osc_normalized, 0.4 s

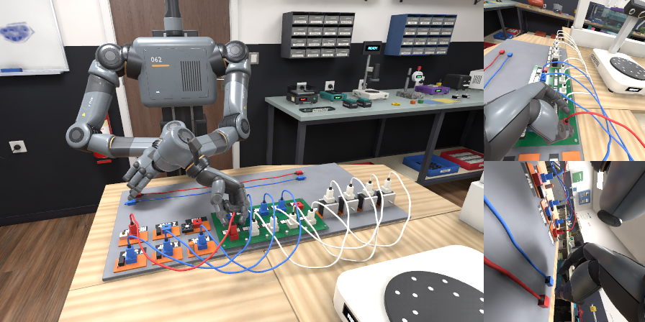R 466 -146 48, 14 -69 -71, 96 -9 28, 10, tips 16 28 124, 25 65 125, 6 44 75, -13 40 66. L 670 111 62, 71 4 -71, 28 -93 23, 11, tips 17 -27 124, 25 -65 125, 6 -44 75, -13 -40 66. Base. Camera 1190 36 444, -90 17 -41, 19 98 -1

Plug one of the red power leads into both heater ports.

[0.000, 0.000, 0.000, 0.000, 0.000, 0.000, 0.78, 0.000, 0.000, 0.000, 0.000, 0.000, 0.000, 0.000, 0.000, 0.000, 0.000, 0.000, 0.000, 0.005, 0.001, 0.004, 0.000, 0.000, 0.000, 0.97, 0.000, -0.043, 0.000, -0.002, 0.047, -0.001, 0.000, 0.000, 0.000, 0.000, 0.000, 0.000, 0.000, 0.000, 0.000]
